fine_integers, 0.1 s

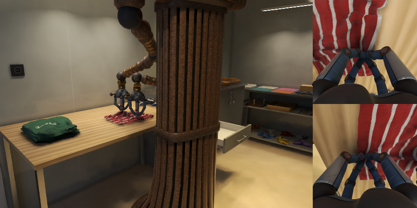R 488 -16 859, 0 0 -100, 84 -54 0, 13, tips 0 -16 179, 15 1 179, 0 17 179, -17 0 179. L 691 17 856, 0 0 -100, 54 84 0, 2, tips 0 13 173, 10 2 171, 1 -8 171, -10 0 171. Base. Camera -989 799 1319, 81 -54 -22, -56 -83 0
48770,-1557,85907,-27576,-15050,-24,1321,0,-1622,17905,1536,51,17863,22,1658,17880,-1678,-10,17889,69145,1701,85602,-8885,-30130,-24,204,0,1316,17336,978,161,17088,70,-848,17056,-983,0,17090,0,0,0

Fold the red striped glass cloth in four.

48682,-1632,86044,-27577,-15052,-22,1558,0,-1803,17839,1770,15,17870,-11,1813,17898,-1793,-10,17909,69250,1708,85210,-8880,-30134,-17,0,0,-654,15915,-1715,-29,14974,-36,1687,15063,1709,6,15049,-1,4,4
